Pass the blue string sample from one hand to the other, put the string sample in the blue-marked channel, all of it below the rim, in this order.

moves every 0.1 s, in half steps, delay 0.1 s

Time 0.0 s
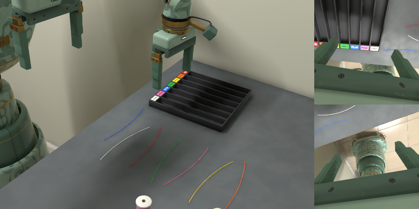C533 R459587427500600501438500422110e402525383 L520622473500600500438500422110e502575543

hold
R501502502500504500500 L500498500
R503508503500510500492 L499496498498502501494
R510516504500520500500 L500494496495506504500
R516524507500528500493 L504492494494510507495
R518530508500534500500 L505490491490512508500
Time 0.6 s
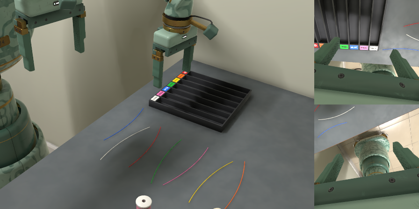C533 R461590427500600501428500431095e404528384 L521621472498600497435496424099e502575543

R518532508499538498494 L504488488489514509494
R520532507499538498500 L504486488489514511500
R521532509500536500494 L504484488487514512494
R521532509500536500500 L504484488487516512500
R519530510499538498494 L504486490487516510494
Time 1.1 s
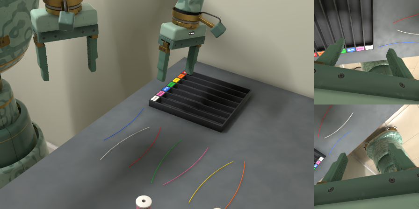C533 R467599429499600501409500460083e409535387 L522617469487598488426482435087e503575542

R518530508499538498500 L504486490489516509500
R518532508499536498494 L504484490489514511494
R520532507500536500500 L505484487487514512500
R519532510500536500494 L506484489487516510494
R518530508499538498500 L504484490489516509500
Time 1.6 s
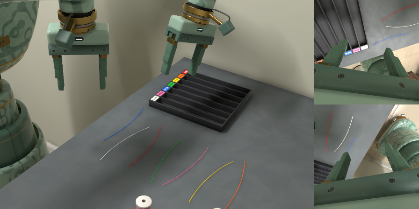C533 R472608432499600500400499493065e413542392 L523614466475595479420468449069e503574540

R518530508499536498494e511536517 L504484488489514511494
R520532507499536498500 L504484488487514512500
R521532509500538500494 L504484490487516512494
R521530509500538500500 L504484490489516509500
R519532510499536498493 L504484490489516509495
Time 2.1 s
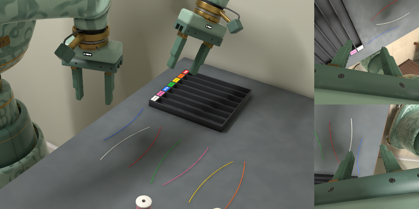C533 R478617434499600500404499528053e417551397 L525610463462589474418455465057e504572535

R518532508499536498500 L504484490489516511500
R518532508499536498494 L504484490489514511495
R520530507499536498500 L503484492489512509500
R520530507499536498500 L503486492490512508500
R516526508500532500500 L502490495492510507500
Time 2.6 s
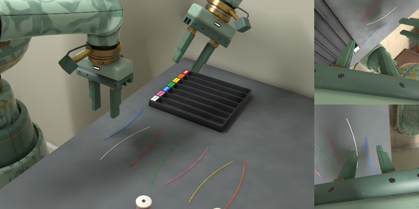C533 R483626436500600500419500559040e420557404 L526606460451582471419445481047e504569529

R511518506500522500500 L500492496495506504500
R506508504499512498500 L499496498
R500502500499504498497
hold
hold
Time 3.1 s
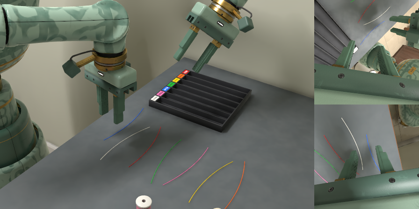C533 R484628436500600500426500567037e421559406 L526605460448580471420443485047e505568528

hold
R500498500
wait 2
R498502501500500500493
R499512503
R500526504500500500483
R501544508
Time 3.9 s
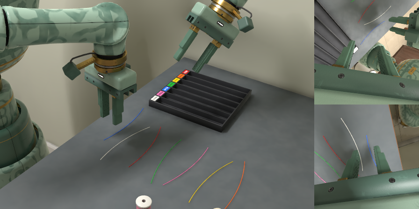C533 R485631437500600500426500567013e421561407 L526605460448580471419443485047e505568528

R501554508
R500546506
R501532502499500498497
R500518500
R500510500
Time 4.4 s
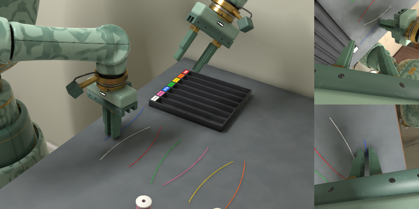C533 R485642438500600500426500567010e421566411 L526605460448580471419443485047e505568528

hold
hold
R498502501
R498504501
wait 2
R498504501500500500490
hold
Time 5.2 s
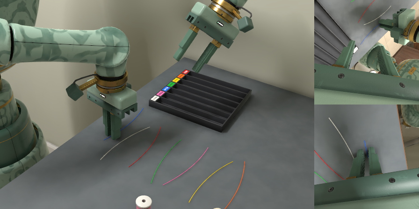C533 R485642438500600500426500567000e421567411 L526605460448580471419443485047e505568528

R499504498500500500500
hold
R504494498499498498500
R509478501498494494500
R518456501497486488500e498484486
R529436501495478483500e499474481
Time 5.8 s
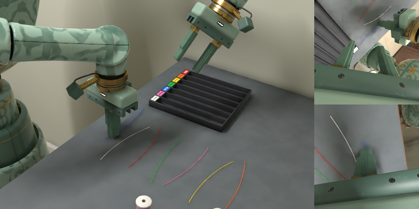C533 R486639438503600499424503564000e421565410 L526605460448580471420443485047e505568528

R536434503494474479500
R540450503493472477500
R539468506495472476500
R539474506494472474500
R538480504494472474500
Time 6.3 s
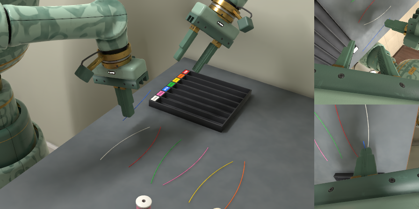C533 R496626439524597497413523543000e421560406 L526605460448580471420443485047e505568528

R540482503494472474500
R540486503495474476500
R539486506495474476500
R537486506494472474500
R539484506494472474500
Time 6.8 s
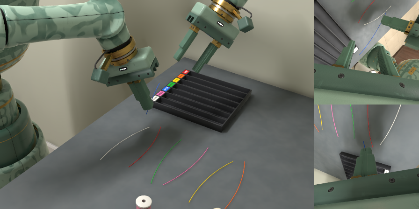C533 R507622440545589501412544519000e419561405 L526605460448580471420443485047e505568528

R539484506494472474500
R538484508494472474500
R537484506492472475500 L495504498
R537484506493472477500 L489514494
R531486507495476478500 L484522492
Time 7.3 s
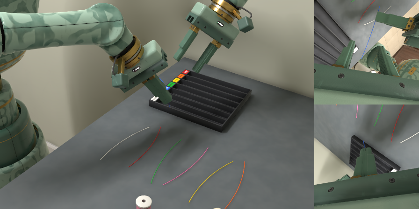C533 R518618441563577510423564494000e419563406 L526606459448580471419443485047e504569528

R521490504498484484500 L482524492
R512494502498490490500 L485518495
R505496502
hold
hold
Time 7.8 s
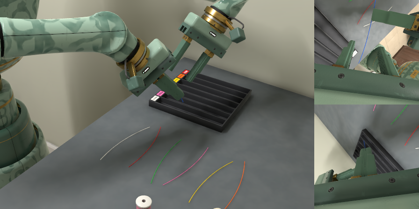C533 R522616442569571516431571484000e418565406 L523610458448580471419443485047e503572528

hold
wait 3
L497504497500502500497
L491512495
L485522489497502499500
L482528488496502500497
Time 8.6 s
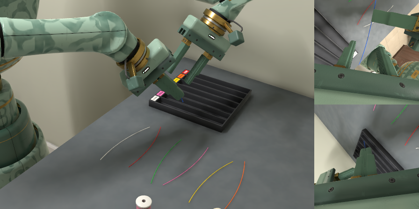C533 R522616442569571516431571484000e418565406 L521613457448580471419443486044e502573527

L483524490497500499500
L489516494499500498497
hold
L497502499500500500497
hold
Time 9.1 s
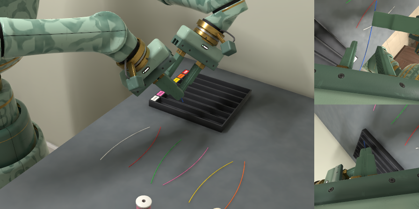C533 R522616442569571516431571484000e418565406 L519617455448580470419443487035e500576527

L498498501500500500497
hold
L500498500500500500497
hold
L500498500500500500497
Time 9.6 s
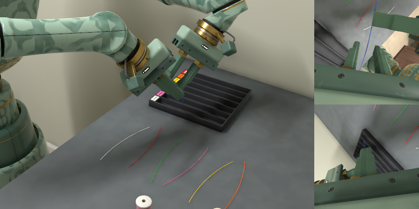C533 R522616442569571516431571484000e418565406 L519617455448580470419443487029e500576526

hold
L498500501500500500497
hold
L498500501500500500497
hold
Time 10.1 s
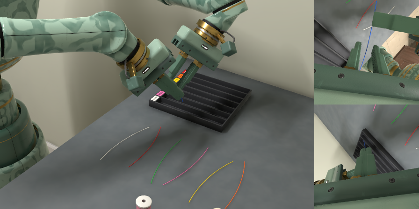C533 R522616442569571516431571484000e418565406 L519617455448580470419443487020e500576526

L500498500499500498497
hold
L498498501500500500497
hold
L500498500500500500497
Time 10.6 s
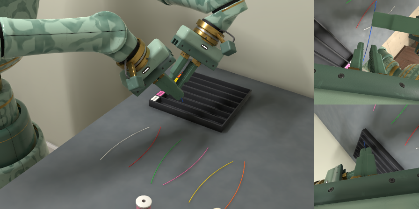C533 R522616442569571516431571484000e418565406 L519617455449580470419443487014e500576527

hold
L498498501500500500497
L498500501
L498500501500500500497
hold
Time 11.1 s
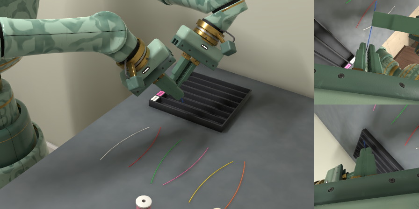C533 R522616442569571516431571484000e418565406 L519617455448580470419443487001e500576527

hold
hold
hold
R498498501500500500522
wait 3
R498498501500500500504
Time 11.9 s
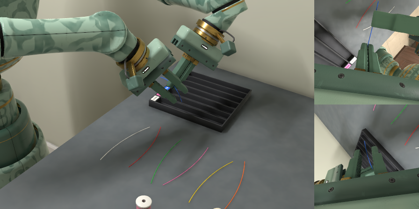C533 R522616442569571516431571484022e418565406 L519617455448580470419443487001e500576527

R493492499 L503500503501496497500e496506502
R481482497500500500510 L507504506507490495500e499508507
R465464493 L513506512511484491500e502506514
R452452489500500500510 L519510516515478490500
R447444487 L523510519518474486500
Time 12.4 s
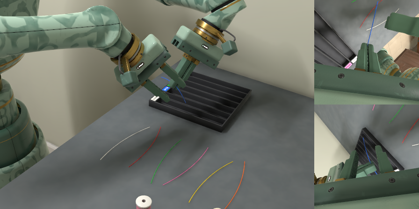C533 R517611441569571516431571484046e414562399 L521618457455584471418448477001e500577529

R446448490500500500504 L521512520518472486500
R460460492 L521510520518472486500
R474474495 L521510520518472486500
R488486498 L524510521518472486500
L524510521518474486500
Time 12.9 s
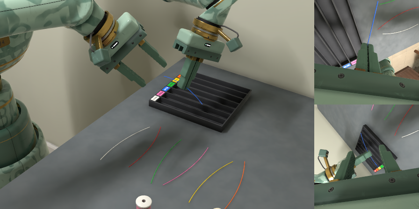C533 R507600439570570515432571484050e408557391 L527621462473593476422464448001e501577534

L523510519518474486500
L521510520518474486500
L522508521518474486500
L522508521520472485500
L522508521518472486500
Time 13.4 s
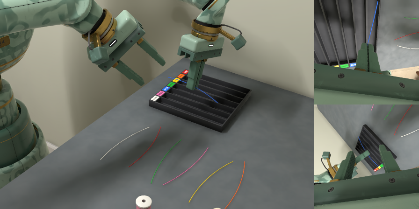C533 R507600439569570516431571484050e408557391 L533624467490599488435484426001e502575535

L519508520516476487500
L515506516513482490500
L508502510510488492500
L504500505505494496500
hold
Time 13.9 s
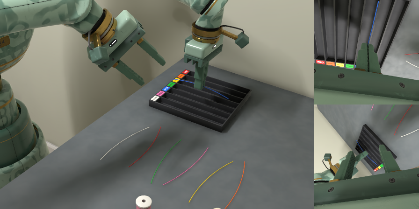C533 R507600439569570516431571484050e408557391 L537626471500600500449500414001e503574535

hold
L498500501
hold
hold
L498498501
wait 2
L501510502
L501522502
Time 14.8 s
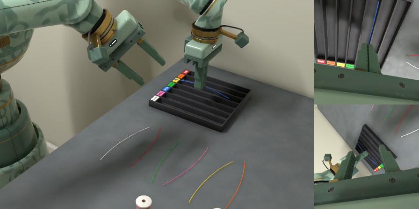C533 R507600439569570516431571484050e408557391 L537626471500600500449500414001e502575535

L503534501500498500500
L503542501
L501540502
L501532502
L500520500
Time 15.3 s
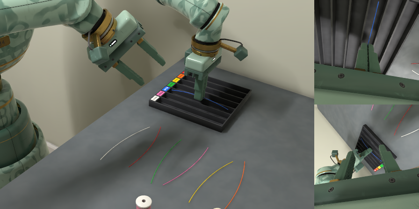C533 R507600439569570516431571484050e408557391 L538636472500600500450500414001e500578533

L498512501
L498506501
hold
hold
L500498500
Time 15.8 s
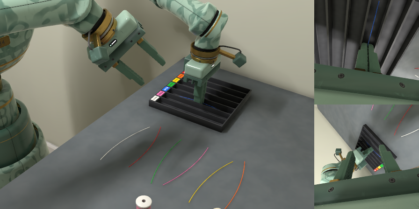C533 R507600439569570516431571484050e408557391 L538639472500600500450500414001e500579533

L500498500500500500506
hold
hold
L498492501
L498484501
L501474502
